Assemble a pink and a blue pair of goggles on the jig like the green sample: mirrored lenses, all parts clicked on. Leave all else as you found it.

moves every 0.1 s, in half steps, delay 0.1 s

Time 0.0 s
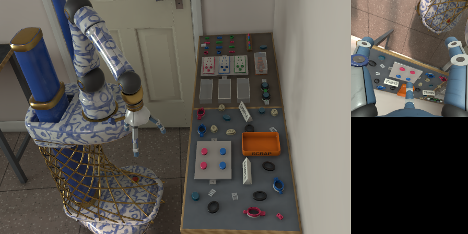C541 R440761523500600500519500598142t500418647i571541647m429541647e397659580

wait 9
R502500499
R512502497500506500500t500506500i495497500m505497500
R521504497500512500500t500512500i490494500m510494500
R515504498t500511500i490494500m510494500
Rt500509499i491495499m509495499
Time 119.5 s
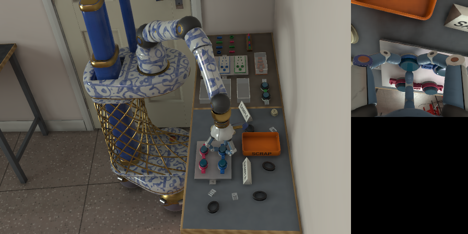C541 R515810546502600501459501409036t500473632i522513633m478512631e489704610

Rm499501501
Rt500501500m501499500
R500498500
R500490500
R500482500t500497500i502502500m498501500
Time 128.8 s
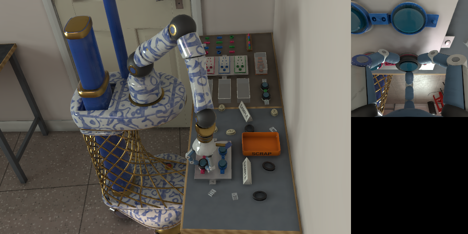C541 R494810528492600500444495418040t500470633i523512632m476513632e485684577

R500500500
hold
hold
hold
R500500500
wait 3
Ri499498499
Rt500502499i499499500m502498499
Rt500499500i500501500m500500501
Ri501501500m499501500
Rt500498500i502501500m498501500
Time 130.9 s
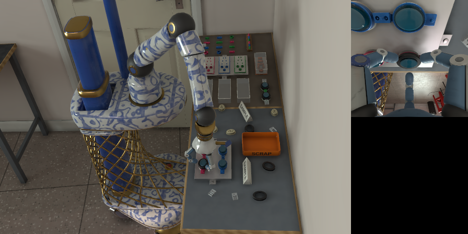C541 R494808528492600500444495417046t500468633i526515633m473515633e484682578

R500502500500500493500i496498500m504497500
R498504501500500493500t500505500i497498500m504497500
R500504500500500493500t500503499i497498499m503498499
R500504500500500493500t500507496i492495495m508495495
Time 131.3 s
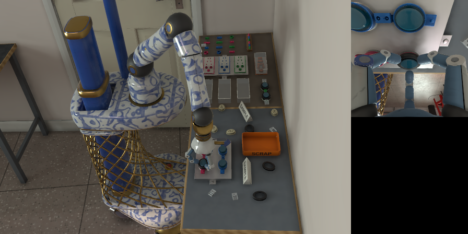C541 R494809528497600500444498417033t500475633i521512633m479512633e481681576

R497506499501500495500t500500499i498499499m502499499
R500510500t500504498i493496496m507496496
R500512500t500499502i504502503m497502503
R500514500t500499503
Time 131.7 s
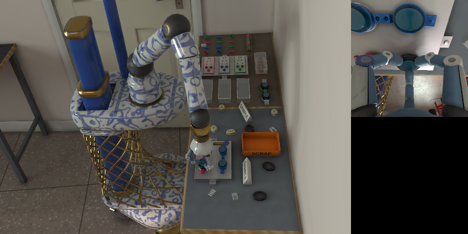C541 R494810528500600500444500417026t500478630i517510630m483510630e480681574

R500518500500500500500i505502504m496503504
R500520500t500498503i505503504m495503504
R500520500t500498504i506503504
Ri507503505m494503505
Rt500497505m493504505
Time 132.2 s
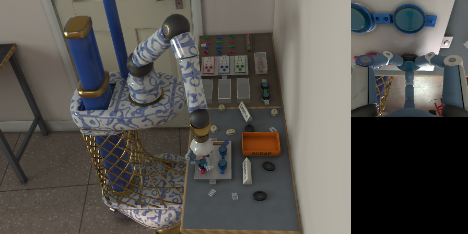C541 R494810528501600500444500417026t500478631i517511630m482511630e480681574

Ri508503506m493504506
Rt500496506i509504506m492504506
R500516500t500491506i513506506m488506506
R500508500t500490506i514507506m487507506
R500502500t500489506i514507506m487507506
R500494500t500490505m489506505
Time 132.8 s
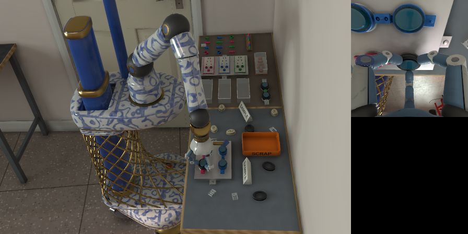C541 R494809528500600500443500418038t500475633i526514634m476513633e479681574

R499486503t500491504i498499498m499501500
R501480502i493496496m506497497
R507476508t500509497i495498496m505498496
R521476523t500512496i493497498m508496497
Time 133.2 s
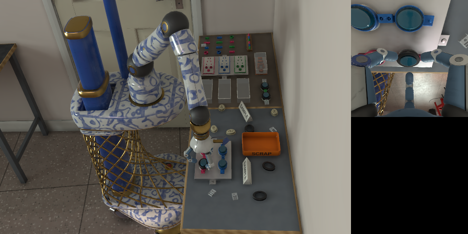C541 R494805529500600500444500417045t500469636i526515633m474515634e479679577

R540478539500498500500i490495500m508495499
R553486554t500503498i489494500m511494500
R561494563t500504500i495497500m504497500
R567498569t500504500i496497500m505497500
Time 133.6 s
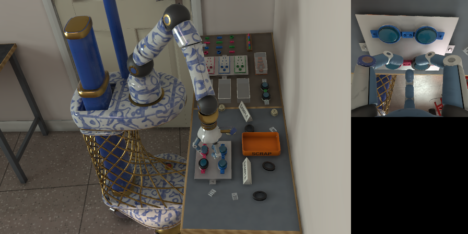C541 R505802540500600500444500417024t500478633i516510633m483510633e481676586

R569500573500498500500t500503500i498499500
R570500574t500503500
R572500573t500502498i495497497m505497497
R571500572t500501500i499500500m501500500
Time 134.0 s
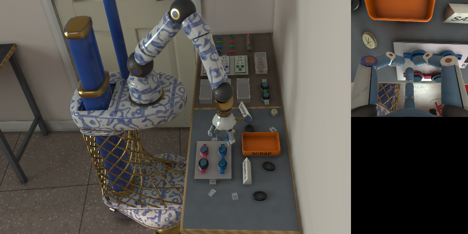C541 R519802554500600500445500417018t500482633i515509633m486508633e486677594

R571500572t500501500
R570502574500498500500i502501501m498501501
R564506569
R556510558
